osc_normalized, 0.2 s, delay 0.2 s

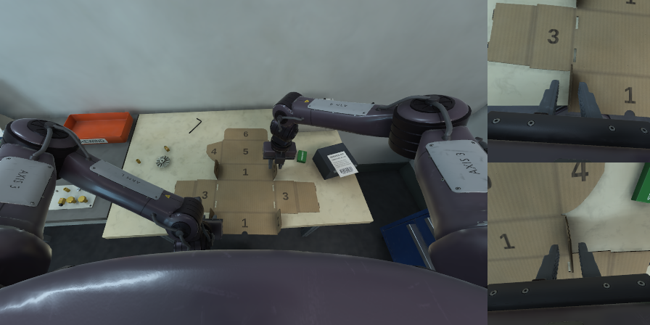R 522 -124 840, -4 0 -100, -1 -100 0, 28. L 312 117 840, 53 -1 -85, -2 -100 0, 28. Base. Head 0 58. Camera 125 0 1504, 53 0 -85, 0 -100 0

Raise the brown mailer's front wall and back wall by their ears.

[0.008, 0.005, -0.023, 0.000, 0.000, 0.000, 1.00, 0.005, -0.023, -0.019, 0.000, 0.000, 0.000, 1.00, 0.000, 0.000, 0.000, 0.000, 0.000]
